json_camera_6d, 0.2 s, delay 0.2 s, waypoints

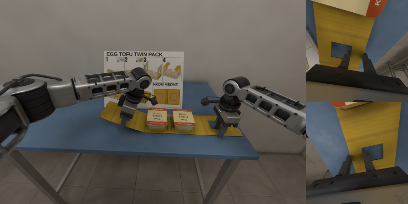R 279 122 549, 0 84 55, 5 -55 83, 35. L -123 80 548, -38 76 53, -6 55 -83, 35. Base. Camera 418, 0 -83 -55
{"right": {"position": [0.279, 0.122, 0.549], "rotation": [-0.999, -0.028, 0.042, 0.050, -0.549, 0.835], "gripper": 0.035}, "left": {"position": [-0.123, 0.080, 0.548], "rotation": [0.923, 0.347, 0.168, -0.055, 0.549, -0.834], "gripper": 0.035}, "base": [0.000, 0.000, 0.000]}

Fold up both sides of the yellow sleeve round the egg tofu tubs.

{"right": {"position": [0.280, 0.123, 0.550], "rotation": [-0.999, -0.024, 0.039, 0.046, -0.545, 0.837], "gripper": 0.026}, "left": {"position": [-0.113, 0.068, 0.540], "rotation": [0.856, 0.455, 0.244, -0.055, 0.550, -0.833], "gripper": 0.026}, "base": [0.000, 0.000, -0.001]}
